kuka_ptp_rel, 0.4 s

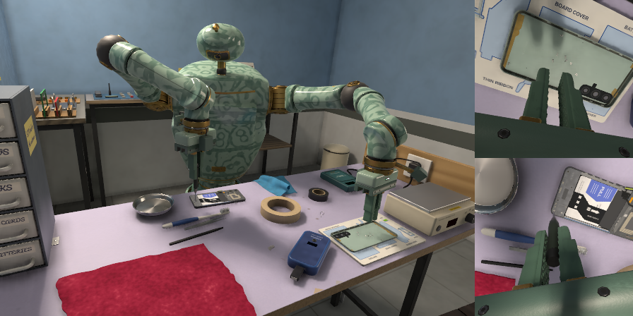R joints 142 16 -122 95 -83 81 -9, 551 -74 106, 1 -1 -100, -76 65 -1, 11. L joints 126 40 -122 62 -97 89 23, 683 369 54, 7 2 -100, 53 -85 2, 12. Torso joints 139. Base. Camera 1282 -34 419, -94 9 -34, 8 100 5

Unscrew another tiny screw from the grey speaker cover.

R: PTP_REL {A1 1.41, A2 -1.06, A3 -2.19, A4 -0.19, A5 2.81, A6 -2.02, A7 50.08}
R: GRIP(0.0)
L: PTP_REL {A1 -0.06, A2 -0.02, A3 0.01, A4 -0.08, A5 0.02, A6 -0.02, A7 -0.04}
